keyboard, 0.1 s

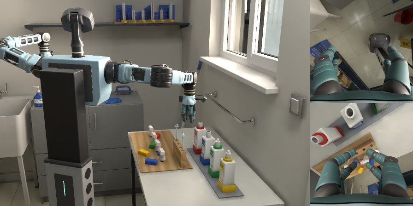R 178 579 1675, 1 100 -1, -34 -1 -94, 22, tips 19 -19 131, 19 19 131, -19 19 131, -19 -19 131. L -688 404 2080, 0 100 0, 95 0 -31, 112, tips 19 66 131, 19 -66 131, -19 -66 131, -19 66 131. Base. Camera 840, 0 28 96, 100 0 0

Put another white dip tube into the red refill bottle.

R> a14 f5 w19 x1
